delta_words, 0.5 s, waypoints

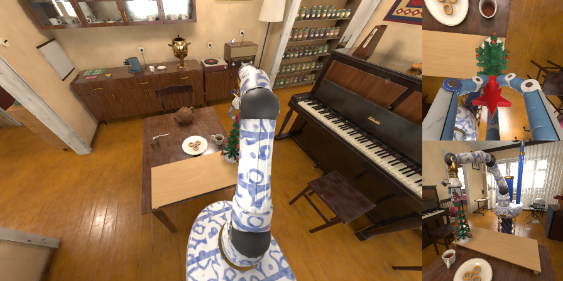R 149 489 613, 0 100 0, 99 0 -14, 15, tips 0 -16 145, 13 8 145, -13 8 144. Base. Head -18 47. Camera 850, 0 73 68, 100 0 0

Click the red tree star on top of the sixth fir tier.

R up 1 tipaway 0 open 19t500488501i512506501m489506501 B500500500
